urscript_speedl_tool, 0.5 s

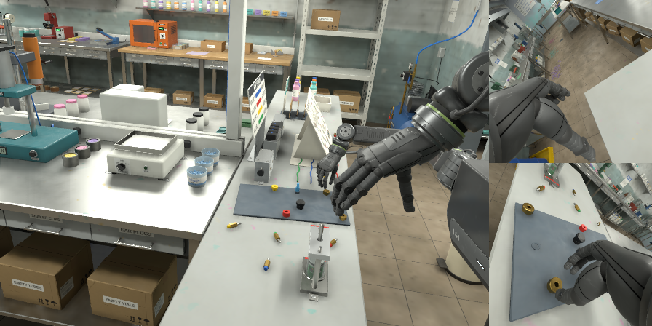R 347 662 1314, 0 100 0, -72 0 -69, 33, tips 12 17 105, 20 62 106, 5 62 105, -8 34 55, -18 33 50. L 191 263 467, 0 100 0, 100 0 -3, 81, tips 13 10 103, 18 -89 104, 3 -90 105, -11 -90 102, -24 -88 86. Base. Camera 719, 2 41 91, 100 -5 0

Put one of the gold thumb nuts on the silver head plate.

speedl(in_tool([0.001, -0.003, 0.050, 0.00, 0.00, 0.00]), a=5) # right
rq_move(152) # right
set_thumb([0.000, 0.000, 0.000]) # right
set_index([0.000, 0.000, 0.000]) # right
set_middle([0.000, 0.000, 0.000]) # right
set_ring([0.000, 0.000, 0.000]) # right
set_little([0.000, 0.000, 0.000]) # right
speedl(in_tool([0.000, 0.000, 0.000, 0.00, 0.00, 0.00]), a=5) # left
rq_move(0) # left
set_thumb([0.000, 0.000, 0.000]) # left
set_index([0.000, 0.000, 0.000]) # left
set_middle([0.000, 0.000, 0.000]) # left
set_ring([0.000, 0.000, 0.000]) # left
set_little([0.000, 0.000, 0.000]) # left
set_base([0.000, 0.000, 0.000])
